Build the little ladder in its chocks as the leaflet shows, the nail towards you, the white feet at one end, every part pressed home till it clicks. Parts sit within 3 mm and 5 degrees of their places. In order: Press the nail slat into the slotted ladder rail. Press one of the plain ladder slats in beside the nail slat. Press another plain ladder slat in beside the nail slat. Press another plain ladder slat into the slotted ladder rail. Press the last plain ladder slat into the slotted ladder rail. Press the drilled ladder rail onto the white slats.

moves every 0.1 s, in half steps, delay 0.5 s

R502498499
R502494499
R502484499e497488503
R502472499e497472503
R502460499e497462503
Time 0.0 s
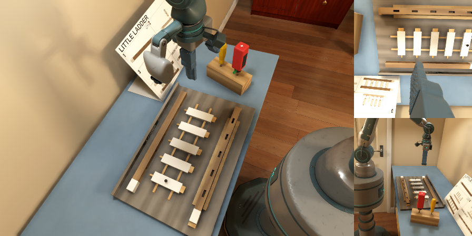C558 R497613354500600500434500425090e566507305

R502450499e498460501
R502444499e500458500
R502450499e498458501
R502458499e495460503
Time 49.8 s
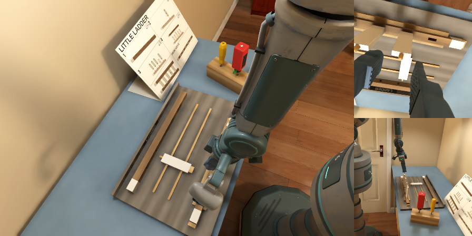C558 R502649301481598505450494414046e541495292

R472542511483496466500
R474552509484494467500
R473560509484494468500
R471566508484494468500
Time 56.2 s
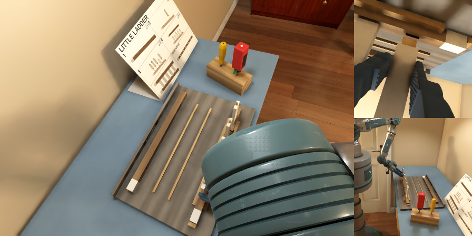C558 R497671285428560535457500410034e515544257

R502506499
R502508501
R502508501
R504510501
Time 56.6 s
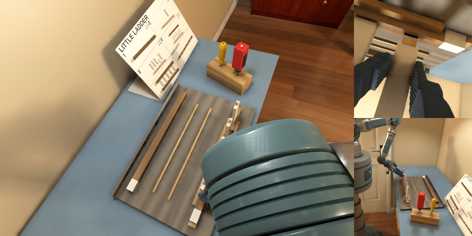C558 R497671284427559534458499409034e514545257

R502514501
R502520501
R502524501
R504526501
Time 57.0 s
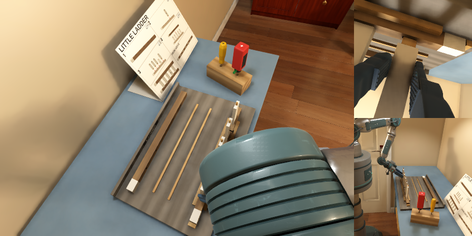C558 R497673284426558534458499409034e514547256

R504526501
R504526501
hold
R504512501
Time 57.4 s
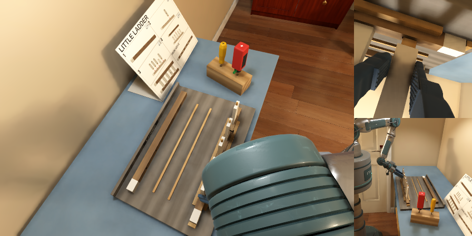C558 R497674284425557535458499409034e514549256

R504506501
R504502501
R504500501
hold
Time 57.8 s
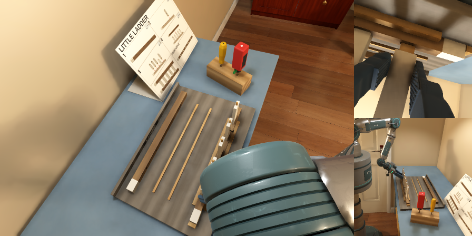C558 R497676284425557535458499409034e513551255

hold
R504502499
R504506499
R504510499
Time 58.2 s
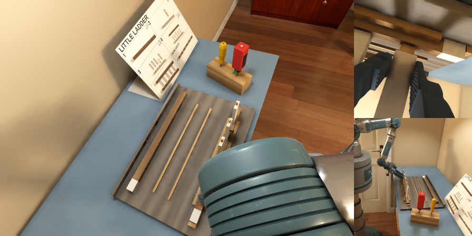C558 R497676284426558534458499409034e513550256

R504514501
R504518501
R504522501
hold
R504514501
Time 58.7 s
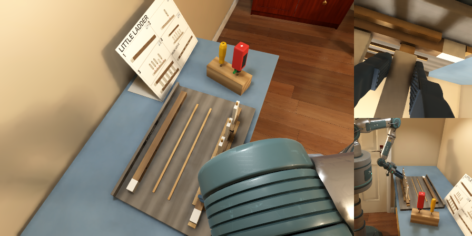C558 R497676284426557534458499409034e513551256

R504506501
R504502501
R504498501
R504494499
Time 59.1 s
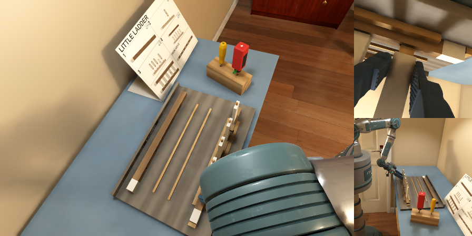C558 R497677284425557534458499409034e513552256

R504492499
hold
hold
hold
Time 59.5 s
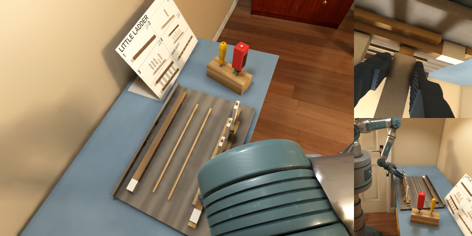C558 R497677284426558534458499409034e513551256

hold
R501498502502498501500
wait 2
R504500501
R504504501
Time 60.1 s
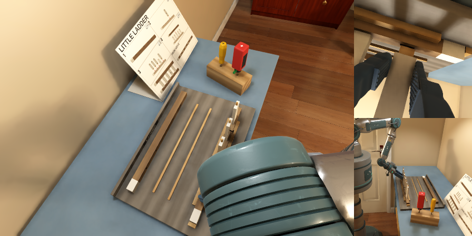C558 R497676284426559534458499409034e513550256

R502506501
R502506501
R504504499
R504502499
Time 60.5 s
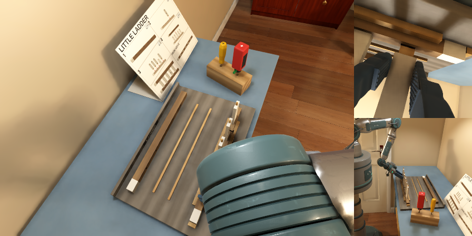C558 R497676284426558534458500409034e513551257

hold
hold
hold
R502498501
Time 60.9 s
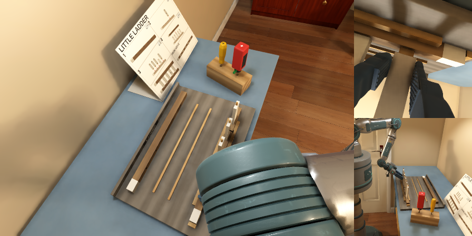C558 R497678284426558534458500409034e513553257

R502502501
R502506501
R504506501
R504506501
R502506501
R502508499
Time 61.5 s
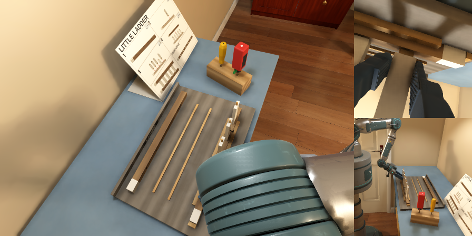C558 R497679284426558534458500409034e513553257

R502512499
hold
R502506501
R502502501
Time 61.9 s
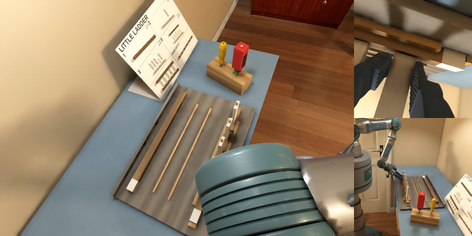C558 R497680284426558534458500409034e513555257

R502498501
R502496501
hold
hold
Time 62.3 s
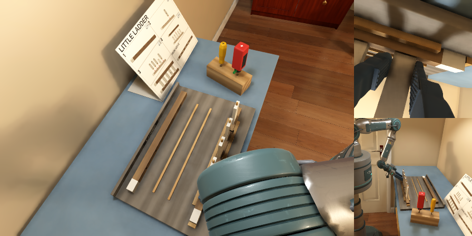C558 R497680284426557534458500409034e513556256

hold
R504496499500500500512
hold
hold
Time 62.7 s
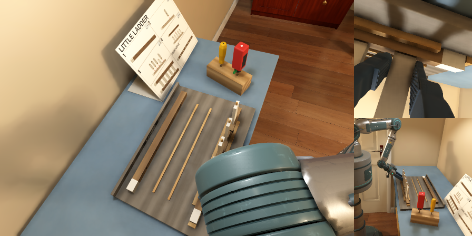C558 R497680284426558534458499409034e513555257

hold
R502490499499500498500
R503478497496502491500
R504464495493502481500
R506454493487502473500
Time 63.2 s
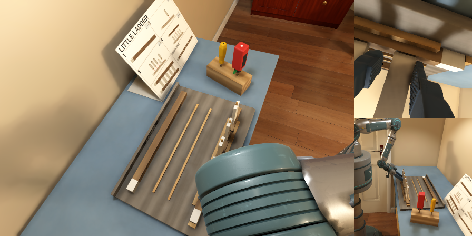C558 R497680284426558534458499409046e513555257

R505440495486502469500
R504426501487502465500
R502414501486500463500
R501408502483498464500
